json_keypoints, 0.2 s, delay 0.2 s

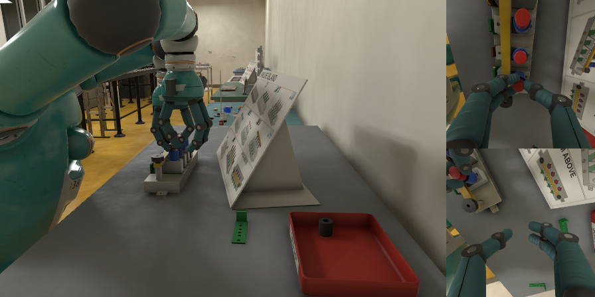R 392 -162 139, 0 1 -100, 78 -63 0, 26, tips 0 -22 145, 12 21 147, -12 21 147. L 379 -23 103, 0 -1 -100, 95 -30 0, 6, tips 0 12 145, 12 -10 146, -12 -13 147. Base. Camera 321 -855 317, 21 94 -27, 98 -22 -2
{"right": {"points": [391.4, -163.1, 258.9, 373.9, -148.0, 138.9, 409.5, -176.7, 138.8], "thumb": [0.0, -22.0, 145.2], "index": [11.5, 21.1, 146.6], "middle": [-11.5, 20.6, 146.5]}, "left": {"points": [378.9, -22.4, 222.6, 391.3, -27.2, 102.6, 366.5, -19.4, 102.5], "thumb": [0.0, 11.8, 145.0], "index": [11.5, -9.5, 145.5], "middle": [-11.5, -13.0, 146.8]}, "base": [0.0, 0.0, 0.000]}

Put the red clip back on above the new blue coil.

{"right": {"thumb": [0.0, -21.6, 145.2], "index": [11.5, 21.4, 146.6], "middle": [-11.5, 20.1, 146.4]}, "left": {"points": [378.8, -22.4, 222.6, 392.8, -27.7, 102.7, 364.9, -18.8, 102.6], "thumb": [0.0, 13.9, 145.2], "index": [11.5, -12.1, 145.6], "middle": [-11.5, -15.9, 146.9]}}
